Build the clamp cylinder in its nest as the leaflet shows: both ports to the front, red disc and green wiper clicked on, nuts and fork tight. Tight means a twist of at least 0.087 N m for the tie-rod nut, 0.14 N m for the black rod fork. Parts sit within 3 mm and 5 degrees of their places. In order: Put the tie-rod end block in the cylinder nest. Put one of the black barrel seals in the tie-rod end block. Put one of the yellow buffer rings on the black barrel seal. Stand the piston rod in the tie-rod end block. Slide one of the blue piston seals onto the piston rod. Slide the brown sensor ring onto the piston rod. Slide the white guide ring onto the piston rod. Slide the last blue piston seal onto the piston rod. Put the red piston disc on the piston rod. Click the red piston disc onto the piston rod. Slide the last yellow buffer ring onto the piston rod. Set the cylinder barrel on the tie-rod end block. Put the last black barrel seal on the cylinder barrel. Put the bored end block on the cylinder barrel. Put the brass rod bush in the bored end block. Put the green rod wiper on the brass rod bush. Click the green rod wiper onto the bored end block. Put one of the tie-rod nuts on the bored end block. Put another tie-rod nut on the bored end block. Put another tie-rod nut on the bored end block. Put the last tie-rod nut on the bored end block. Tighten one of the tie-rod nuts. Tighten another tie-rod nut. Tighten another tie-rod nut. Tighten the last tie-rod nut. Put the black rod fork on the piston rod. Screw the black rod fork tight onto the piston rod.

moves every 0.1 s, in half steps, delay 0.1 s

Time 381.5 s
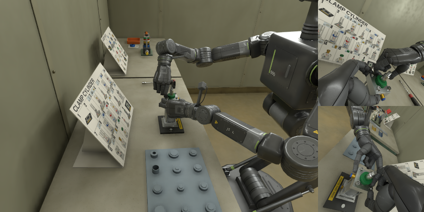C532 R506614459500600499489499401002t517534605i519559606m506543572r490540564l478539558e561591530 L513615448492534594600500508052t515486624i523419625m506419625r490457556l478458551e594598347

R501476507
R501454513502502501500
R502444516500514500500t501500501m500500501r500500501l500500501
R506456516500526500500t501499501
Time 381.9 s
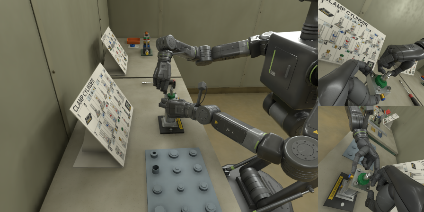C532 R506608460500600500487500401002t517534605i518560607m506543572r490540564l478539558e560589531 L513615448492534594600500508052t515486624i523420625m507419625r490457556l478458551e594598347

R510472513500534500500i500501501m500500502r500500502l500500501
R513484505500538500500l501500501
R513492501500540500500t500499500
R512494498500540500500
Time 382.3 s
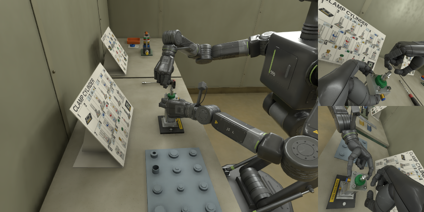C532 R507604462500600500464500407004t518533606i518561608m506543574r490540566l479539559e561588535 L513615448492534594600500508052t515486624i523419625m507419625r490457556l478458551e594598347

R511496500500538500500
R513498499500538500500
R513498499500540500500
R513498499502540501500
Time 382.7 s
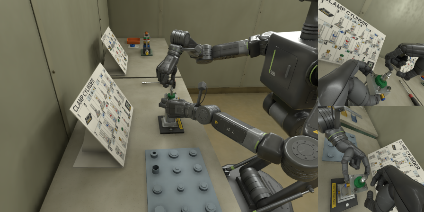C532 R509603462500600500440500420004t518533606i518561608m506543574r490540566l479539559e563589538 L513615448492534594600500508052t515486624i523419625m507419625r490457556l478458551e594598347

R512498498502540501500
R512498498500540500500
R512498498500538500500
R512496498500538500500
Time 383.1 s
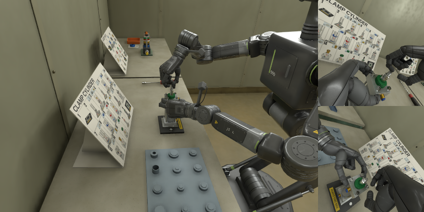C532 R511603461500600500420500440004t518533606i518561608m506543574r490540566l479539559e563590539 L513615448492534594600500508052t515486624i523419625m507419625r490457556l478458551e594598347

R514496497500540500500
R514498497500540500500
R512498497502540501500
R512498498502540501500
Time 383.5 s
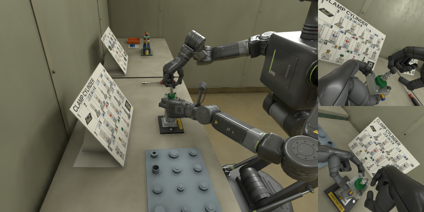C532 R514603461500600500407500464004t518533606i518561608m506543574r490540566l479539559e562590536 L513615448492534594600500508052t515486624i523419625m507419625r490457556l478458551e594598347

R512498498500540500500
R513502499500538500500e492496477
R513504499502538501500
R513510499502538501500
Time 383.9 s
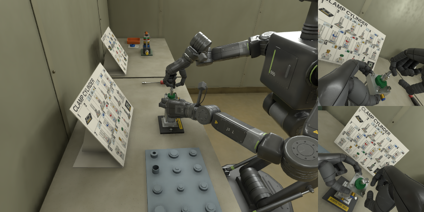C532 R516604461500600500400500492004t518533606i518561608m506543574r490540566l479539559e561590531 L513615448492534594600500508052t515486624i523419625m507419625r490457556l478458551e594598347

R509528499501530498500
R506544501501518498500
R504534502500508500500
R504512502
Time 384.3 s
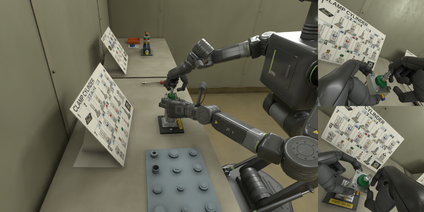C532 R517610460501600501401501510004t518533606i518561608m506543574r490540566l479539559e561593527 L513615448492534594600500508052t515486624i523420625m507419625r490457556l478458551e594598347

hold
R502498501
hold
R502502501
R502508501
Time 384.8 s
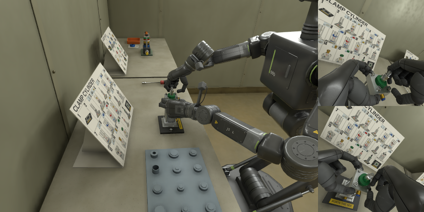C532 R517611460500600501401500511004t518533606i518561608m506543574r490540566l479539559e561594528 L513615448492534594600500508052t515486624i523419625m507419625r490457556l478458551e594598347

R502512501
R500512500
R501510503500502500500
hold
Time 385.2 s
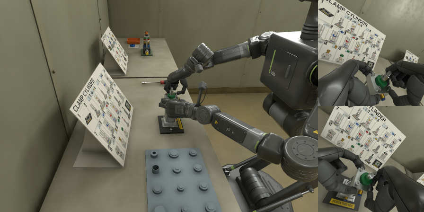C532 R517613460500600501401500511004t518533606i518561608m506543574r490540566l479539559e562595528 L513615448492534594600500508052t515486624i523419625m507419625r490457556l478458551e594598347

hold
R502500501
hold
Rt500502500i500498500
R502500501500498500500t500501500i500499500
R502500501500502500500t500505498i500496498m500500499r500500499l500500499
R504500502500526500500t501509496i501493497m500500497r500500497l500500497
R504500500500554500500t501511494i502490495e489484460
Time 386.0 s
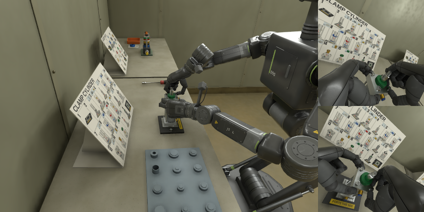C532 R517614460500600501401500513001t517535606i518559606m506543573r490540565l479539559e562596528 L513615448492534594600500508052t515486624i523419625m507419625r490457556l478458551e594598347

R503498497500568500500t501510495m500500497r500500497e470426468
R503498497500574500500m500500497r500500497l501501498e462374477
R503498503500578500500t501508497m500500497l501501498e467362471
R505498504501590498500i501492497m500500497r500500497l500501498e480368446
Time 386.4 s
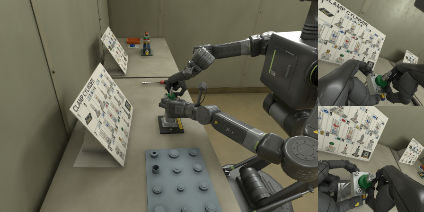C532 R517614459500600500418500557000t518539604i519556605m506543569r491540562l479540556e557583521 L513615448493534594600500508052t515486624i523420625m507419625r490457556l478458551e594598347

R505498504501602498500t501506498i501493498l500500498e492380423
R505496504500580500500t500503499i500498500m501500500r500500499l500499500e500420439
Rt500500499i500501500m500500502r500500502l500500501e503458473
R504498506498474499500t501499500i500503500r500500502e504448515
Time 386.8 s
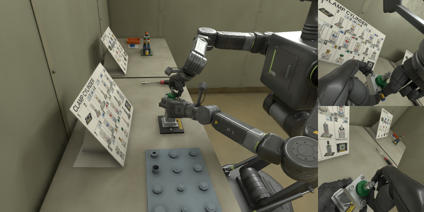C532 R517614459500600501462499592000t517538605i520555606m507543567r491540560l479540554e555560509 L513615448493534594600500508052t515486624i524420625m507419625r490457556l478458551e594598347

R502498505499422497500t501499499e508440553
R504498506499390497500
R502500505499380497500
R502498505498390499500
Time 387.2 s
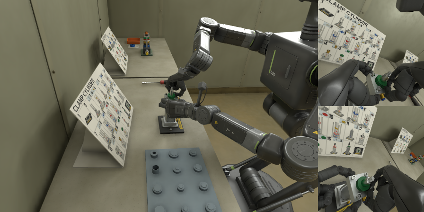C532 R517614460501600501420500560000t519536605i520558606m506543569r491540561l479540555e556551517 L513615448492534594600500508052t515486624i523420625m507419625r490457556l478458551e594598347

R501498503499412502500t498500501i498501502m500500505r499500505l500499505
R501498503499442502500t499501501
Rt500506498i500497499m500501502r500500502l500499502
R502500501498512499500t501511495i502493496m500500497r500500497l501500497
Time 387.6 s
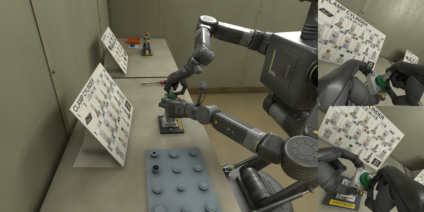C532 R517614461500600501401500513001t518535606i518559607m506543573r490540566l478539559e559551533 L513615448492534594600500508052t515486624i523420625m507419625r490457556l478458551e594598347

R503500499498546499500t501512494i502491495r500500497l501500497
R503498499500580500500m500500497r500500497l501501497e484504426
R503498499500604500500t501511495m500500497r500500497l501501498
R504498500500618500500i501493497m500500497l500501498e489508399
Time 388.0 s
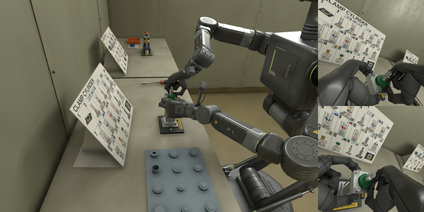C532 R517614460500600500413500549000t519538605i520556605m506543570r490540562l479540556e557551526 L513615448492534594600500508052t515486624i523420625m507419625r490457556l478458551e594598348

R506498501500618500500t500509496i500494498l500500498e497488394
R506498501502582501500t500503498i500497499m500500501r500500501l500499500e505476426
Rt500499500i500501500l500500501
R505500504498472499500t501498500
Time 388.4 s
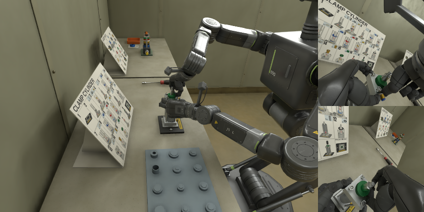C532 R517614460500600501463499593000t518538605i519556606m506543568r490540561l479540554e556550508 L513615448493534594600500508052t515486624i523420625m507419625r490457556l478458551e594598348

R502500505498420499500t501498500i500501499
R500498504498388499500e506476587
R501498503500380500500i500501500
R501498503500388500500e516488596
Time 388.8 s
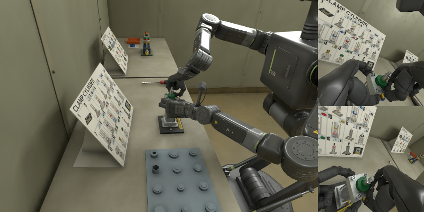C532 R517614460501600500421500561000t520535605i519558605m506543569r490540562l479540555e557547516 L513615448492534594600500508052t515486624i523420625m507419625r490457556l478458551e594598348

R503498503498408499500t498500501i499501503m500500505r500500505l500499504
R502498501497440501500t498501501i499502502
Rt499506498i500497499m500500503r500501502l500499502
R503500499499512502500t500511495i501493496m500500497r500500497l501501498e498494488
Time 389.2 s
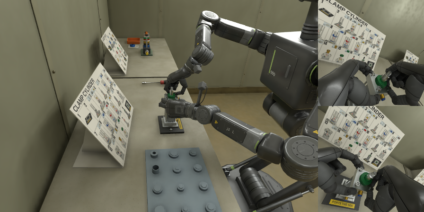C532 R517614461500600501401500513001t518535606i519559607m506543573r490540566l478539559e560545532 L513615448492534594600500508052t515486624i523420625m507419625r490457556l478458551e594598347

R504500500500546500500t501512494i502491495r500500497
R503498499500580500500i501492497r500500497l501501497
R503498497500604500500t501511495m500500497r500500497l500500498e484512410
R503498497500616500500m500500497l500500498
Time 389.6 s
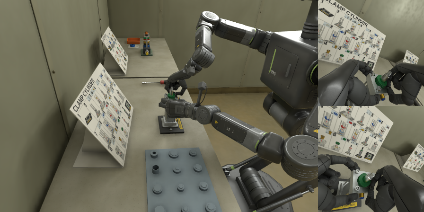C532 R517614460501600500413501549000t517537605i519556606m506543570r490540562l479540556e558545525 L513615448492534594600500508052t515486624i523419625m507419625r490457556l478458551e594597348

R503498497502616501500t502509495i501494497
R504498500502584501500t501504498i501497499m500500501r500501500
Rt500499500i500500499m500500502r500500502l500500501
R501498503500472500500t500498500i500501500e502488516
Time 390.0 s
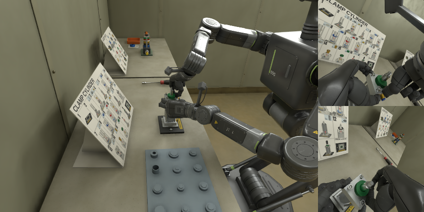C532 R517614460500600501463500593000t517537606i519557607m506543568r491540560l479540554e556550508 L513615448492534594600500508052t515486624i523420625m507419625r490457556l478458551e594598348

R501500503498420499500t501498501m500500501r500500501
R500500504498390499500e507472586
R500500504498382499500
R501500503500392500500i500500499e515488591
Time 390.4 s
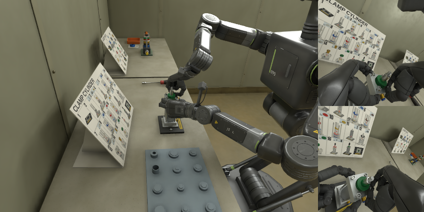C532 R517614460501600500420500560001t518535606i519559606m506543569r491540562l479540555e557546517 L513615448492534594600500508052t515486624i523420625m507419625r490457556l478458551e594597348

R501500503500412500500i500500501m500501505r499500504l500499504
R501500503500444500500t499502500
R501498503t499506498i500496499m500501502r500500502l500499502
R502500501497514501500t500511495i501492496m500500497r500500497l501501498
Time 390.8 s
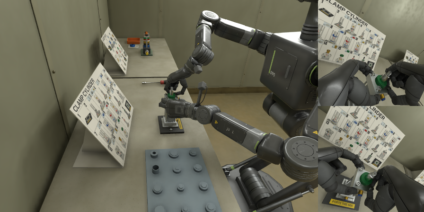C532 R517614460500600501401500512001t518535606i519559607m506544573r490540565l478539559e560545532 L513615448492534594600500508052t515486624i523420625m507419625r490457556l478458551e594598347

R503500499499550502500t501512494i502491495r500500497e490498457
R503500499500582500500t501509495i501493497m500500497r500500497l501501497
R503498499500604500500t501510495i501493497m500500497r500500497l500500498e485506409
R503498499500618500500t502510495m500500497l500500498
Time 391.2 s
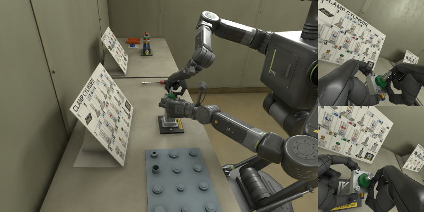C532 R517614460500600500413500549000t517537605i519557606m506544570r490540562l479540556e558545525 L513615448492534594600500508052t515486624i523420625m507419625r490457556l478458551e594597348

R503498499502618501500t501508496
R504498500503584499500t501503498i501497499m500500501r500500501
Rt500499500i500500499m500500502l500500501
R503500503498474499500t500499500i500501500e501490518
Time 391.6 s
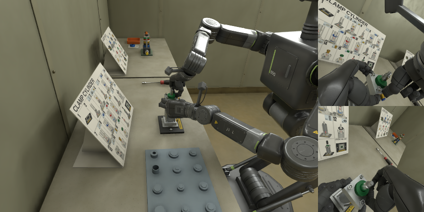C532 R517614460500600501462499593000t517537606i519557607m507544568r490540561l479540554e556550508 L513615448492534594600500508052t515486624i523420625m507419625r490457556l478458551e594598348

R500500504498422499500t500498500i499501499
R500498504500390500500i500501500e508470584
R500498504500382500500
R501498503500394500500
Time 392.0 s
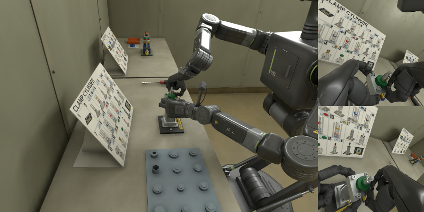C532 R517614460501600501420500559001t518535606i518559606m507544569r490540562l478540555e557547517 L513615448492534594600500508052t515486624i523420625m507419625r490457556l478458551e594598348

R501498503498414499500t500500501i500500502m500500505r500500505l501499504e516494579
R499498502497444501500t500501500i500501501
Rt500506498i500497499m500500502r500501502l500499502
R503500499500516500500t501510495i501493496m500500497r500500497l500500498
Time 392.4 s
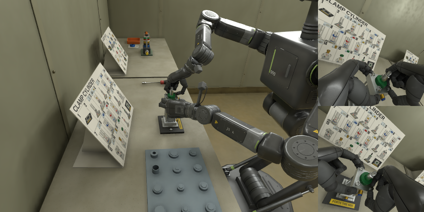C532 R517614461500600500401500512002t518535606i519559607m507543573r490540566l479539559e560545532 L513615448492534594600500508052t515486624i523420625m507419625r490457556l478458551e594597347

R503500499500550500500t501512494i501491495r500500497
R503498499500582500500i501492497m500500497r500500497l501501497e486504426
R503498499500604500500m500500497r500500497l501501498
R503498499502618501500m500500497l501501498
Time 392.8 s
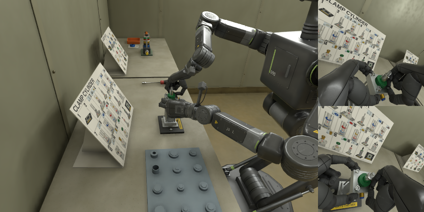C532 R517614460501600500413501549000t517538605i519557606m507543570r490540562l479540556e558545525 L513615448492534594600500508052t515486624i523420625m507419625r490457556l478458551e594598348

R503498499502618501500t502508496i501494497r500500498l500500498e491526403
R503498499502584501500t501503498i501497499m500500501r500501500l500499500
Rt500499500i500500499m500500502r500500502l500500501
R503498503500474500500t500499500i500501500r500500502
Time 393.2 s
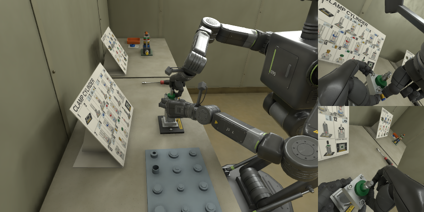C532 R517614460500600501462499592000t517537605i519558606m507543568r491540560l479540554e556549508 L513615448492534594600500508052t515486624i523420625m507419625r490457556l478458551e594597348

R500498504498422499500t500498500
R499498506498390499500e506474587
R500498504500382500500
R501498503500394500500
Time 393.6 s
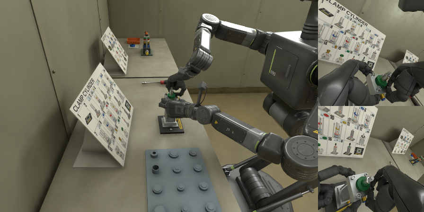C532 R517614460500600500420500560001t517535606i519559606m507543569r491540562l479540555e557547517 L513615448492534594600500508052t515486624i523420625m507419625r490457556l478458551e594598348

R501498503500412500500e515496576
R501498503500446500500i500500499
hold
Rt500501499
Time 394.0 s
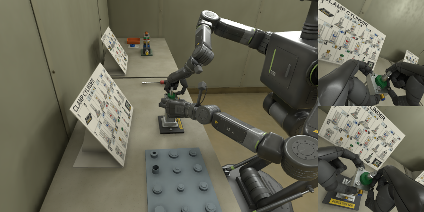C532 R517614460500600501401500511001t517535606i519559606m507543569r491540562l479540555e560545532 L513615448492534594600500508052t515486624i523420625m507419625r490457556l478458551e594597347

Rt500501500
hold
Rt501499501i500499502m499500505r499500504l500499504
R502498501498498499500t501502500i500500502
R502498501498508499500t501505498i500498500m500500501r500501500l500500501
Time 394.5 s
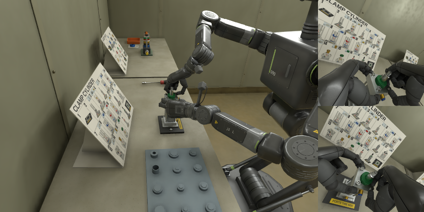C532 R517614460500600501401500511001t517535606i519559606m507543570r490540563l479540556e560545532 L513615448492534594600500508052t515486624i523420625m507419625r490457556l478458551e594597347

R502500501500534500500i500498499m500500497r500500497l501500497
R502500501502566501500t501506498i501497499r500500497l501501497e487500438
R503500499502594501500t501506498i501496499m500500497r500500497l501501498
R503498499500614500500t501507497i501495498m500500497r500500497l500500498e485514402
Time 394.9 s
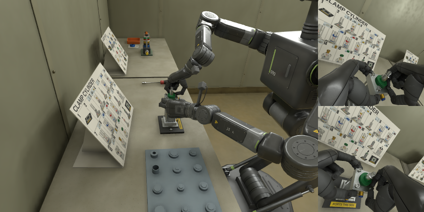C532 R517614460501600500405501532000t517536605i519558606m506543570r490540562l479539556e559545527 L513615448492534594600500508052t515486624i523420625m507419625r490457556l478458551e594598347

R503498499500620500500t501508496m500500497l500500498
R503500499502602501500t501505498i500497499m500500499r500500499l500500499
R504498500502562501500t500501500i500499500m500500501r500500501l500500501
R503498503500506500500t500499500i500501500m500500502e501498494
